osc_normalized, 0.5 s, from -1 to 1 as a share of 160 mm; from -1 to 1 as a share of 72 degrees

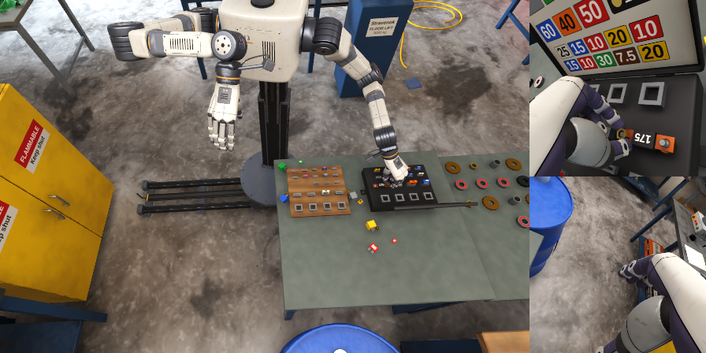R 520 18 1380, 0 0 -100, 100 0 0, 96, tips 15 -12 123, 21 106 124, 4 106 125, -13 107 122, -28 104 102. L 342 574 954, 1 0 -100, -61 -80 -1, 2, tips 14 -35 125, 15 -61 126, 7 -44 74, -10 -40 66, -22 -39 60. Base. Camera 1008 240 2019, -48 -14 -86, -22 98 -4

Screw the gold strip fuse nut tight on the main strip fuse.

[0.000, 0.000, 0.000, 0.000, 0.000, 0.000, -1.00, 0.000, 0.000, 0.000, 0.000, 0.000, 0.000, 0.000, 0.000, 0.000, 0.000, 0.000, 0.000, 0.000, 0.000, 0.000, 0.001, 0.000, 0.000, -0.001, 0.001, -0.038, 1.00, 0.008, -0.090, -0.038, 0.018, 0.097, -0.035, 0.000, -0.005, -0.026, 0.001, -0.001, -0.031, 0.006, -0.004, -0.026, 0.000, 0.000, 0.000]
